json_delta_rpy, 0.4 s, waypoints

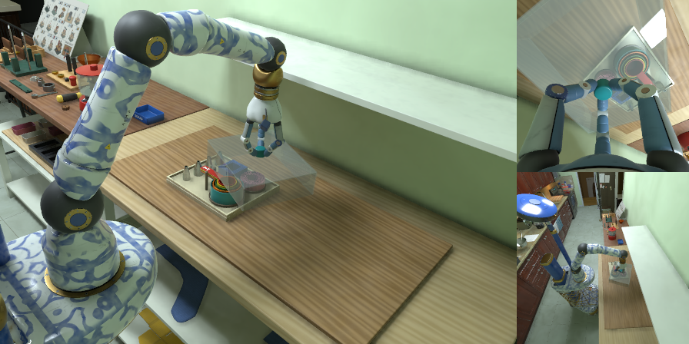R 533 -56 1049, 1 3 -100, -23 97 3, 21, tips 0 -18 145, 16 9 146, -17 9 145. Base. Camera -216 -694 1585, 65 55 -52, 68 -73 6

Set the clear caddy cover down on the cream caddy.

{"arm": {"position": {"x": -10.7, "y": 128.2, "z": -3.8}, "rotation": {"roll": -1.3, "pitch": 0.5, "yaw": 21.3}, "grip": 0.04, "thumb": {"thumb_x": 0.0, "thumb_y": 17.2, "thumb_z": -9.2}, "index": {"index_x": -23.8, "index_y": -13.7, "index_z": -16.6}, "middle": {"middle_x": 22.9, "middle_y": -12.9, "middle_z": -14.9}}}
